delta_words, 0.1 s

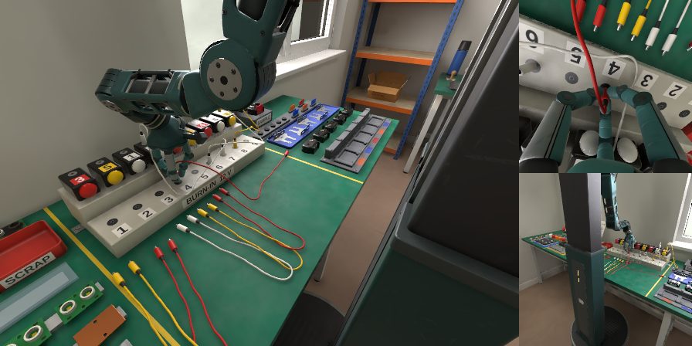R -216 371 512, 0 100 0, -71 0 -70, 6, tips 0 -12 152, 10 6 152, -9 5 150. Base. Camera 442, 1 58 82, 100 -2 0

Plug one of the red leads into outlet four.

R left 1 down 6 tipaway 0 open 1t500520488i475485482m520488485 B500500500
